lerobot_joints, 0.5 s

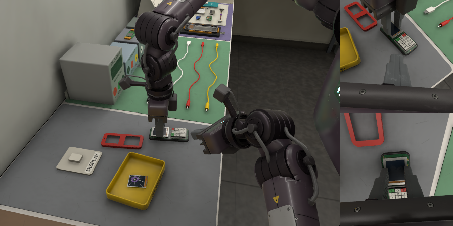R joints 100 56 -121 111 -68 -2 145, 415 -265 26, -1 -1 -100, -4 -100 1, 25. L joints 29 14 -89 119 23 -69 28, 321 -185 87, 53 -55 -64, -72 -69 0, 0. Torso joints 699. Base. Camera 376 280 544, 2 -76 -65, -100 -4 1
{"right_j1.pos": 100.3, "right_j2.pos": 56.3, "right_j3.pos": -121.1, "right_j4.pos": 111.0, "right_j5.pos": -67.5, "right_j6.pos": -2.3, "right_j7.pos": 144.7, "right_grip.pos": 23, "left_j1.pos": 28.9, "left_j2.pos": 13.8, "left_j3.pos": -88.7, "left_j4.pos": 118.7, "left_j5.pos": 22.5, "left_j6.pos": -69.1, "left_j7.pos": 28.0, "left_grip.pos": 0, "t1.pos": 698.9, "forward.pos": 0.0, "left.pos": 0.0, "turn_left.pos": 0.0}

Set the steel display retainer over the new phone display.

{"right_j1.pos": 101.3, "right_j2.pos": 55.8, "right_j3.pos": -119.4, "right_j4.pos": 110.7, "right_j5.pos": -69.1, "right_j6.pos": -1.1, "right_j7.pos": 145.1, "right_grip.pos": 53, "left_j1.pos": 29.4, "left_j2.pos": 13.9, "left_j3.pos": -89.2, "left_j4.pos": 119.1, "left_j5.pos": 23.1, "left_j6.pos": -69.4, "left_j7.pos": 28.1, "left_grip.pos": 0, "t1.pos": 698.8, "forward.pos": 0.1, "left.pos": -0.1, "turn_left.pos": 0.0}
